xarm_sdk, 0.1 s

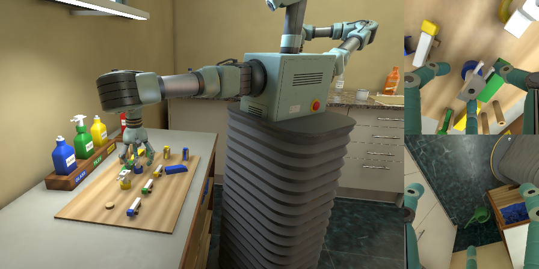R 306 -388 312, 0 0 -100, 0 100 0, 142, tips 0 -82 147, 71 41 147, -71 41 147. L 266 491 54, 0 -1 -100, -35 94 -1, 71, tips 0 44 147, 37 -22 146, -38 -22 146. Base. Camera -569 703 494, 80 -48 -36, -51 -86 2
right.set_servo_cartesian([306.1, -387.9, 311.7, 179.9, 0.0, 179.9])
right.set_gripper_position(850)
right.move_thumb(0.0, -81.8, 146.7)
right.move_index(70.7, 40.8, 146.7)
right.move_middle(-70.7, 40.8, 146.7)
left.set_servo_cartesian([266.3, 491.0, 53.5, -179.7, 0.0, -159.5])
left.set_gripper_position(425)
left.move_thumb(0.0, 43.8, 146.6)
left.move_index(37.3, -21.9, 146.3)
left.move_middle(-37.7, -21.5, 146.4)
base.move(0.0, 0.0, 0.0)

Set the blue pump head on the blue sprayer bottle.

right.set_servo_cartesian([306.2, -387.8, 311.7, 179.9, 0.0, 179.9])
left.set_servo_cartesian([265.9, 491.2, 28.1, -179.6, 0.1, -159.5])
left.set_gripper_position(427)
left.move_thumb(0.0, 43.1, 146.6)
left.move_index(37.5, -22.2, 146.1)
left.move_middle(-37.5, -21.3, 146.5)
base.move(0.0, 0.2, 0.0)
